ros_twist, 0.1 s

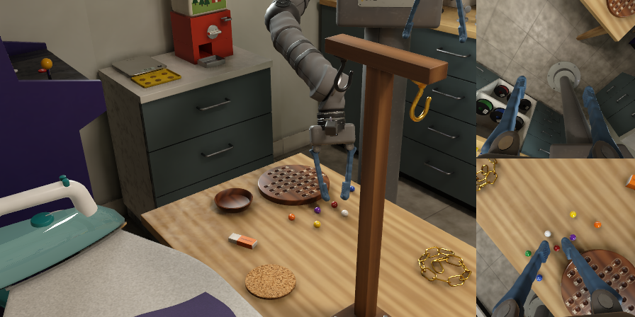R 767 -57 40, 39 13 -91, 31 -95 0, 27. L 393 136 314, 0 0 -100, -16 -99 0, 124. Camera 1875 91 730, -84 -29 -47, -29 95 -6

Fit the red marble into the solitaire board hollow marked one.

right_twist: {linear: {x: 0.000, y: 0.006, z: -0.038}, angular: {x: 0.00, y: 0.00, z: 0.00}}
right_gripper: {position: 0.027}
left_twist: {linear: {x: 0.000, y: 0.000, z: 0.000}, angular: {x: 0.00, y: 0.00, z: 0.00}}
left_gripper: {position: 0.124}
